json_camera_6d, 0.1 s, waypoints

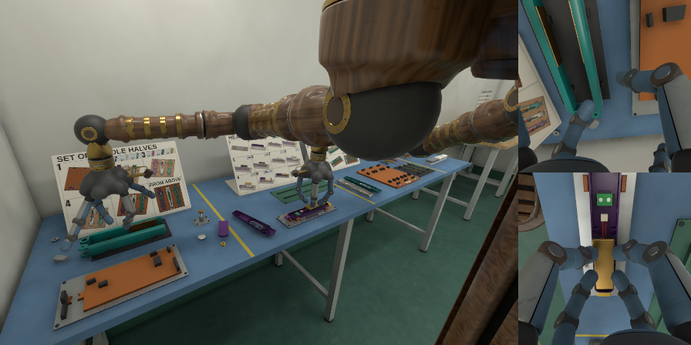R 223 114 966, -1 92 38, 21 -37 90, 33, tips 0 -25 179, 27 0 180, 0 28 179, -27 0 179. L -435 151 717, -2 92 39, 93 15 -32, 47, tips 0 34 179, 146 0 157, 0 -33 179, -144 0 159. Base. Camera 1339, 2 -92 -39
{"right": {"position": [0.223, 0.114, 0.966], "rotation": [-0.977, -0.094, 0.193, 0.215, -0.373, 0.903], "gripper": 0.033, "thumb": [0.000, -0.025, 0.179], "index": [0.027, 0.000, 0.180], "middle": [0.000, 0.028, 0.179], "ring": [-0.027, 0.000, 0.179]}, "left": {"position": [-0.435, 0.151, 0.717], "rotation": [0.356, -0.357, 0.864, 0.934, 0.151, -0.323], "gripper": 0.047, "thumb": [0.000, 0.034, 0.179], "index": [0.146, 0.000, 0.157], "middle": [0.000, -0.033, 0.179], "ring": [-0.144, 0.000, 0.159]}, "base": [0.000, 0.000, 0.000]}

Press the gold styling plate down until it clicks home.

{"right": {"position": [0.227, 0.114, 0.967], "rotation": [-0.977, -0.094, 0.189, 0.211, -0.379, 0.901], "gripper": 0.016, "thumb": [0.000, -0.016, 0.178], "index": [0.018, 0.000, 0.179], "middle": [0.000, 0.018, 0.179], "ring": [-0.018, 0.000, 0.179]}, "left": {"position": [-0.435, 0.151, 0.717], "rotation": [0.356, -0.357, 0.864, 0.934, 0.151, -0.323], "gripper": 0.047, "thumb": [0.000, 0.034, 0.178], "index": [0.146, 0.000, 0.157], "middle": [0.000, -0.034, 0.179], "ring": [-0.147, 0.000, 0.157]}, "base": [0.000, 0.000, 0.000]}
